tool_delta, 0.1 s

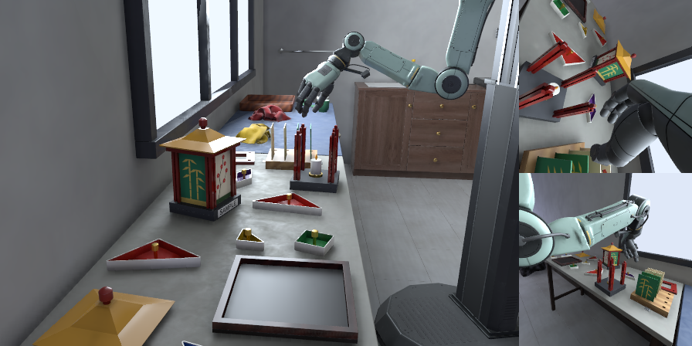R 173 281 1605, -32 90 28, -68 -1 -74, 53, tips 19 20 149, 31 93 150, 8 90 150, -13 49 80. Base. Camera 515, 0 30 95, 100 0 0

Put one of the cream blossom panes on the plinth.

R484501513505499512482t500509500i500489500m500489500r500500500 B500500500
